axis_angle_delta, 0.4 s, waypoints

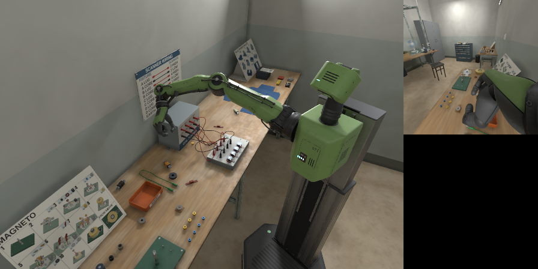R 422 -534 315, -13 56 -82, 94 34 9, 13, tips 17 27 107, 18 67 108, 7 44 74, -10 40 66. Base. Camera 903 329 1059, -49 -63 -61, -78 62 -1

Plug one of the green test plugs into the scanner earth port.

position: -0.2 -0.3 -0.1; rotation: -0.25 -0.42 -0.87 0.2; gripper: 1.3; thumb: 0.0 0.0 0.0; index: 0.0 0.0 0.0; middle: 0.0 0.0 0.0; ring: 0.0 0.0 0.0
base: 0.0 0.0 3.5
